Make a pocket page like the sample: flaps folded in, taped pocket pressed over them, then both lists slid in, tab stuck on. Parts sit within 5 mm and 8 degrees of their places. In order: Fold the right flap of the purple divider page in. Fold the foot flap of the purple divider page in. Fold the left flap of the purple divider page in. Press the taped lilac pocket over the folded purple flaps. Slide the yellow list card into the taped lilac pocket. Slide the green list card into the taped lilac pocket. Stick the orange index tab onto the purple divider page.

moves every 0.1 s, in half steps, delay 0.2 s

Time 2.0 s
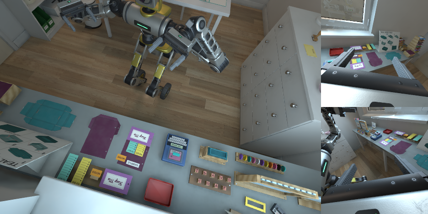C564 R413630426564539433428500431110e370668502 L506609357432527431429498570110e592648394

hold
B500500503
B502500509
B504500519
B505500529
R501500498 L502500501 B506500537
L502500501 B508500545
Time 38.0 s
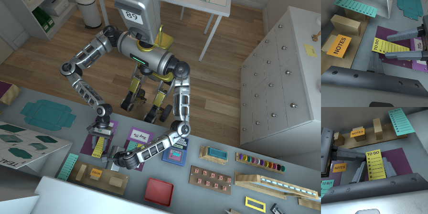C564 R433705286483563424402500522045e392664379 L439707275425565514519500598000e540679308

R504502520
R503502517
R502502510
R501500503502500501510
hold
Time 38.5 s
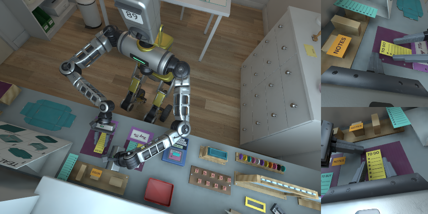C564 R434706291482562424403500522045e391665381 L439707275425564514519501598000e540679308

hold
hold
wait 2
R501490498
R499476497
R495456496
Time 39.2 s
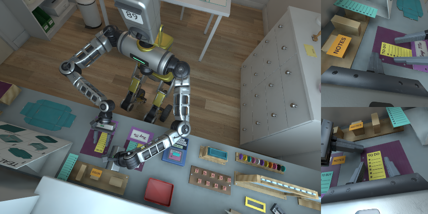C564 R434706291482563424403499523055e391665381 L439707275425564514519501598000e540679308

R489440490501500498500
R475438473503502499500
R457450455504504500516 L499514502
R443468438505504498500 L500504500
R431484426505504498500e518480480 L499492502
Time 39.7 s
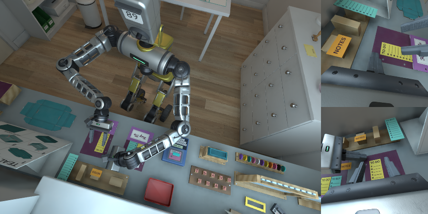C564 R432693288482563425403500523055e390658380 L439707275425564514519501598000e540679308

R427494421505506498500e524480478 L491472509504502497500
R427498426505506498500 L482458520507504499540
R433512440503504499500 L469472532512504499500
R445524457500502500500 L462490539513504500500
R462528473 L470506530511504501500
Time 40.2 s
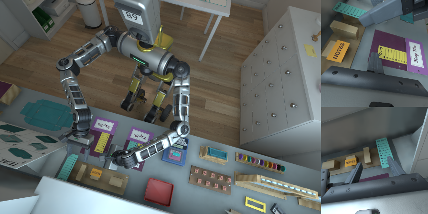C564 R413688269480568429404500528071e396653374 L437702278426565517520497598000e538677307

R477522487 L484512515506502501500
R491512496 L495510506
hold
hold
hold
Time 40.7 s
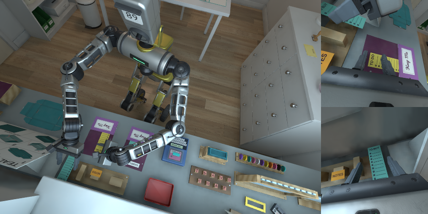C564 R404694262479568430404500529071e399655372 L431702284427564524522489597040e533678308

L502512501
L503522504
L503524504
R500502500 L500520504
R500510500502502501500 L500512509
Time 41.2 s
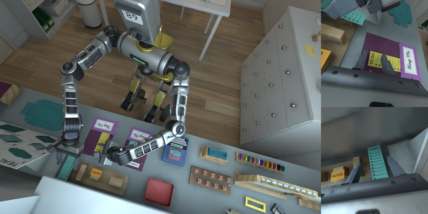C564 R404694262479568430404500529071e399655372 L432705285427564524522490597040e533679308

R503520499 L505510518
R503522499 L509510528
R498516499 L511510538
R498508499 L510510540502500496500
L509510537
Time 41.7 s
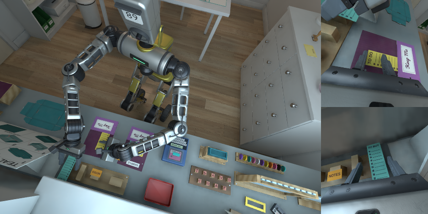C564 R404697262478568430404500530071e400657371 L433706291426563523522491597040e538681309

L508510530
L506510520
R500502500 L504510511
hold
hold
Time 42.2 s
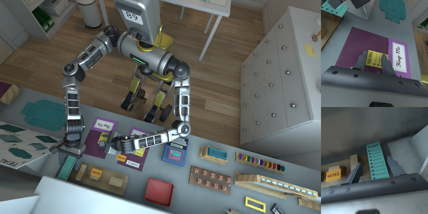C564 R404698262478568430404500529071e400657371 L434706297426563523522490597040e541682310

R500500500500500500472
hold
hold
hold
L502508501
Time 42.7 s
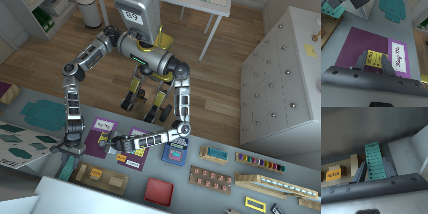C564 R404698263478568430404500529045e400657371 L434706297426563523522490597040e541682310

R500490500 L502500501
R504480502 L502488496
R515476516 L498472486498500499500
R528478531 L494462471496498500460
R541488553497498501500 L492474447494498499500
R550498572493498501500 L491490430491498500500
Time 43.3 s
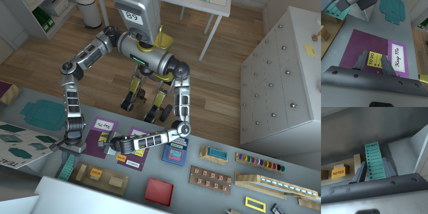C564 R408693266478568430404500529045e397655373 L434701294427564522522491597026e540680308

R550510586488498503500 L490500427489496499500
R546520590486496502500 L491504434489496499500
R537532577488496501500 L492508456493498501500
R526540557492498503500 L495510478496498500500
R517536534 L497506492
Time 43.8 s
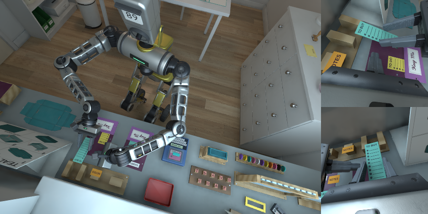C564 R420696288479560423404501527045e385660385 L431701277426566516520499598000e532676307

R508528517e499512506 L499502497
R502516505500500500500e498502504
hold
hold
hold
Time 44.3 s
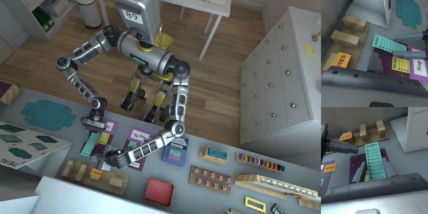C564 R422702293478558422404500526045e385664388 L431702276426566514519500598000e531675307

L496508505
R500502500 L489516508499500502500
R502510505498498499500 L489522510
R503516512497496501500 L491524509
R502516519497496501500 L495522506
R502514523 L498518504
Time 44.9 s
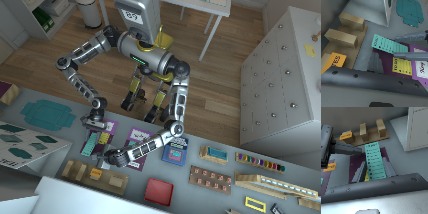C564 R423704293479558421403500525045e384664388 L429706277426566514519500598000e531677308

R504508524500498500500 L500516500
R504504520
hold
R501502503500500500510
hold
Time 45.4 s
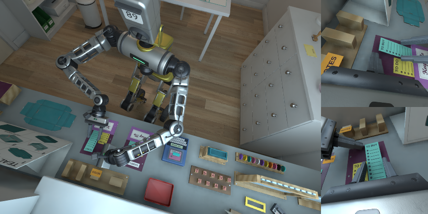C564 R424706299481557420403500523046e382667392 L428707278425565514519501598000e530678308

L504516502502500496500
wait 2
L502516501
hold
R501500498
R501492498
R498480499
R492466498503500499500
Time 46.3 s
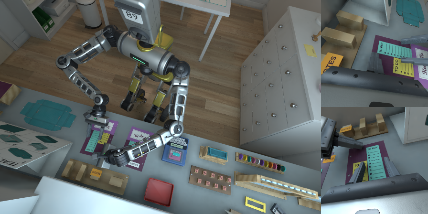C564 R424706299481557420403500524056e382667392 L428707278425564514519501598000e530678308

R485454495e491464500 L502514501
R465456490507500499500 L502504501
R445466485512500497512 L501490503
R440476483512498497500 L490472506504500497500
R445482485512498497500 L478460514507502499540
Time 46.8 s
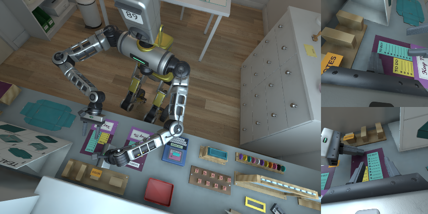C564 R418695298481560422403500524060e379658394 L428707278426565514519500598000e530678308

R460490490 L461472526511504501500
R477496493504500500500 L454490531513504500500
R488498497503500499500 L466506526512504499500
R496498498 L483514512
L496510505
